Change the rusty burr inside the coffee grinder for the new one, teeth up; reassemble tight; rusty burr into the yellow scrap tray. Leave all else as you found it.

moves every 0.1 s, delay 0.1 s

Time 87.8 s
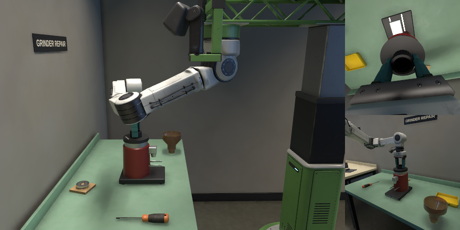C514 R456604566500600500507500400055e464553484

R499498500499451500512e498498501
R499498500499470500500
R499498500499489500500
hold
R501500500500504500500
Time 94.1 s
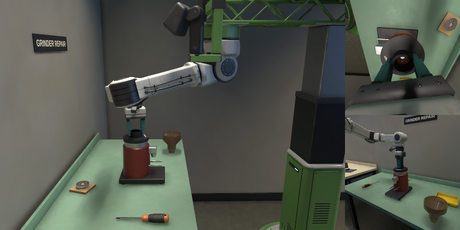C514 R456604565500600500407500464055e460540483

R499501501500446501500
R499501501500446501500e504515501
R499501501500447501500
R499501501500447500500e504513502
R499501501500447500500
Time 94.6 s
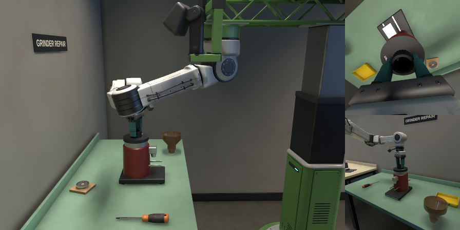C514 R456604566500600500477500403055e462547483

R499501501499447500500
R499501500499450500512e505515503
R499501500499468500500
hold
hold
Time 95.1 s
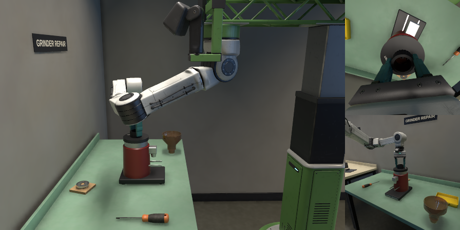C514 R456603566500600500558500419055e465554484

hold
hold
R500500500500503500500
R500500500500521500500
R500499500500541500500e495487498
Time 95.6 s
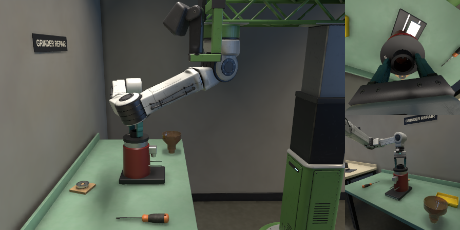C514 R456604566500600500558500419067e464554484

R500499500500551500500
R500500500500552500500e494483498
R501500500500552500500
R500499500500553500500
R500499500500553499500e495484500
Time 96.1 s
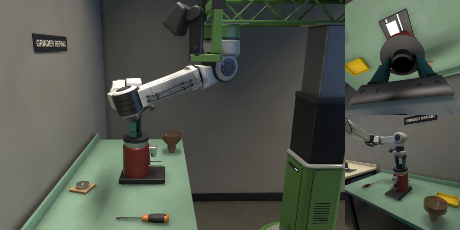C514 R456604566500600500475500403067e462546484

R500500500500552499500
R500500500500552500500
R500500500501553500500e497487501
R500499500500553500500
R500499500500552500500
